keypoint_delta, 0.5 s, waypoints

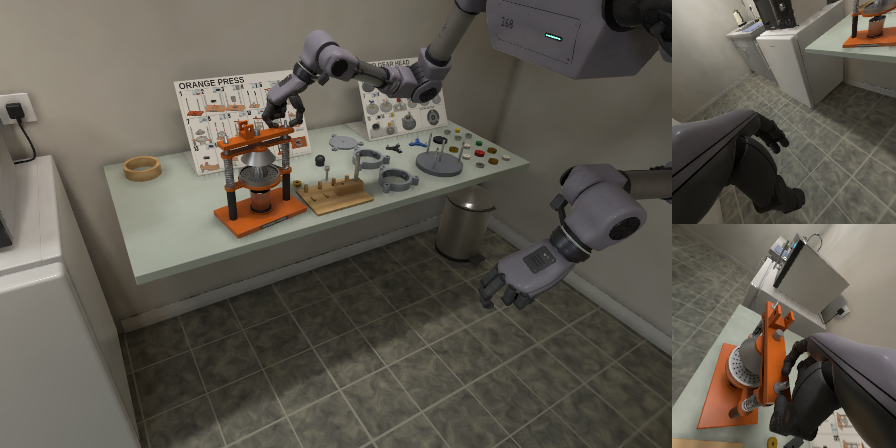R -114 454 1068, 3 100 3, -98 3 -22, 15, tips 15 26 109, 23 68 109, 5 44 70, -11 40 62, -27 38 56. L 344 531 547, 8 98 19, 96 -12 25, 59, tips 15 -9 124, 24 -84 125, 5 -84 126, -11 -40 66, -27 -37 60. Base. Camera 1479, 3 58 81, 100 -6 0

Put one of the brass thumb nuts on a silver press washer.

R488502539494500504504499502t500502500i500497500m500499505r500499503l500499502 L500500500496501499505499501t500500500i500500500m500500500r500499499l500500500
